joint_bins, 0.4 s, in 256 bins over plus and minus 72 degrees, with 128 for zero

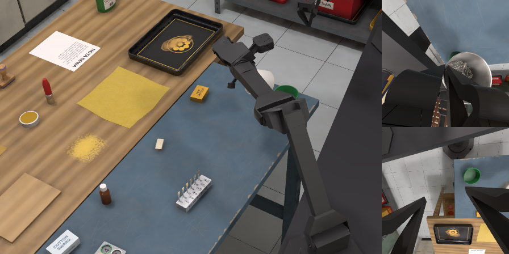R joints 50 8 77 -2 99 47, 311 -178 276, -1 -6 -100, -4 100 -6, 66. L joints 41 40 52 30 92 -92, 387 49 164, -39 -33 -86, 72 -70 -6, 4. Camera -65 1333 1377, 33 -62 -71, -91 -42 -6

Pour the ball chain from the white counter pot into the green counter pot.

128 128 128 128 128 128 255 131 129 135 154 117 124 0
